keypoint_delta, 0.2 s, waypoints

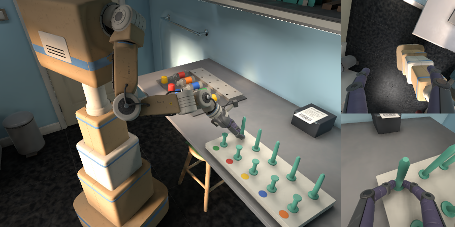R 258 624 741, 71 70 -1, 5 -6 -100, 12, tips 0 -12 145, 0 16 147. L -394 471 1352, 0 100 0, 79 0 -61, 126, tips 0 75 146, 0 -74 147. Base. Camera 671, -2 57 82, 100 4 0

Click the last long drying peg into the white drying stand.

R498514500498502488497503512t500511496i500480491 L499500501 B500500500
